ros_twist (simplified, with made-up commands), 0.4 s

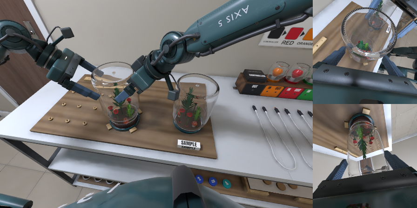R 438 151 1028, 20 65 -73, -96 29 0, 110. L 435 266 1031, 24 -64 -73, -94 -33 -2, 110. Base. Head 10 45. Camera 111 14 1295, 70 12 -70, 17 -99 0

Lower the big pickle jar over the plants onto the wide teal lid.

right_twist: {linear: {x: -0.001, y: 0.000, z: -0.015}, angular: {x: 0.00, y: 0.00, z: 0.00}}
right_gripper: {position: 0.110}
left_twist: {linear: {x: 0.002, y: 0.000, z: -0.016}, angular: {x: 0.00, y: 0.00, z: 0.00}}
left_gripper: {position: 0.110}
cmd_vel: {linear: {x: 0.000, y: 0.000}, angular: {z: 0.000}}
head: {pan: 0.00, tilt: 0.00}
